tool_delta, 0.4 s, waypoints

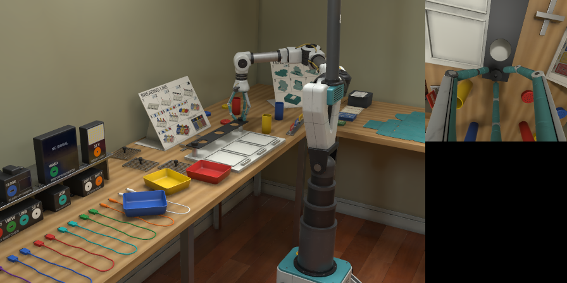R 147 852 2593, 0 100 -1, -61 1 80, 40, tips 0 -26 200, 23 13 200, -23 13 200. Base. Camera 1794, 0 35 93, 100 0 0

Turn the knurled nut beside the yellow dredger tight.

R499500500500500422481t500512498i487493497m512493497 B500500500
